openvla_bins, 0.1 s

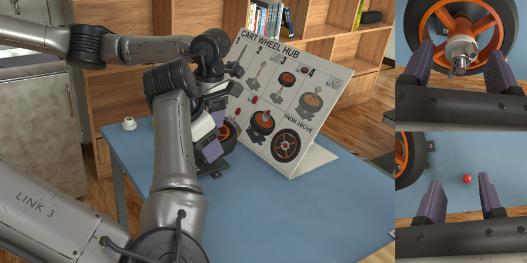R 18 31 714, 37 65 67, 50 47 -73, 44. L 22 -37 861, -3 85 52, 50 47 -73, 68. Base. Camera 556, 4 -85 -52

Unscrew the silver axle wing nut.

128 128 128 128 128 128 119 132 126 131 128 128 128 184 128 128 128
